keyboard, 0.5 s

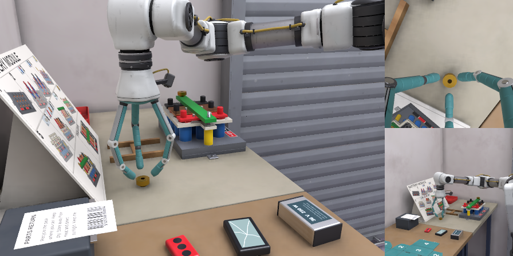R -103 285 597, 0 100 0, 30 0 -95, 37, tips 0 -25 199, 22 12 199, -21 13 199. Base. Camera 320, 0 31 95, 100 1 0

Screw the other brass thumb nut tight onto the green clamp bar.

> f20 x5 thumb 0 5 0 index -5 -2 0 middle 3 -2 0
